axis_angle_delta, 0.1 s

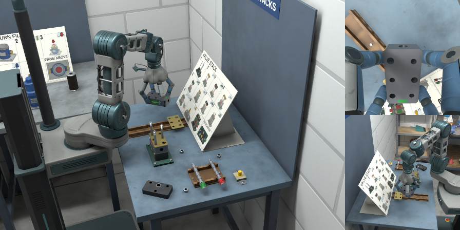R 425 98 133, 1 0 -100, 100 6 1, 77, tips 0 -48 157, 49 0 157, 0 49 157, -48 0 157. Base. Camera 3 -1466 1080, 25 80 -54, 94 -33 -5

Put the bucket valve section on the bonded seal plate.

position: -1.7 -5.1 2.3; rotation: 0.00 0.04 -1.00 12.0; gripper: 6.2; thumb: 0.0 3.0 -1.0; index: -4.6 0.0 -2.0; middle: 0.0 -4.6 -2.0; ring: 4.5 0.0 -1.9
base: 0.0 0.0 0.0
